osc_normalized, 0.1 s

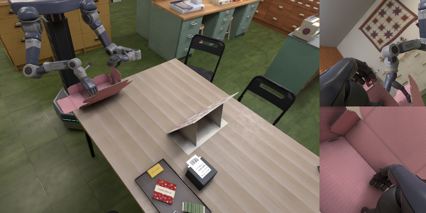R 549 -66 17, 1 0 -100, 97 23 1, 50, tips 15 14 124, 21 79 125, 4 80 125, -12 80 121, -28 82 109. L 504 125 155, 11 -82 -55, 2 56 -83, 50, tips 15 -14 124, 21 -79 125, 4 -80 125, -12 -80 121, -27 -82 110. Base. Camera 1569 -466 992, -47 52 -71, 66 74 11

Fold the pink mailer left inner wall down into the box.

[0.000, 0.000, 0.000, 0.000, 0.000, 0.000, -0.14, 0.000, 0.000, 0.000, 0.000, 0.000, 0.000, 0.000, 0.000, 0.000, 0.000, 0.000, 0.000, 0.000, 0.000, 0.000, -0.001, -0.111, 0.002, 0.000, 0.000, 0.000, 0.00, 0.000, 0.000, 0.000, 0.000, 0.000, 0.000, 0.000, 0.000, 0.000, 0.000, 0.000, 0.000, 0.000, 0.000, 0.000, 0.000, 0.000, 0.000]
